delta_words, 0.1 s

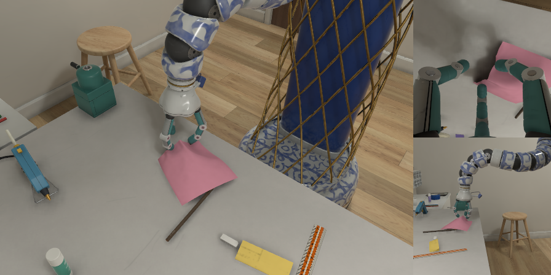R -66 579 601, -9 99 -5, 51 0 -86, 47, tips 0 -32 147, 27 16 147, -27 15 147. Camera 618, 0 69 72, 100 -1 0

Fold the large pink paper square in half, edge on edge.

R right 1 down 7 near 3 close 24t500513500i490494500m510494500
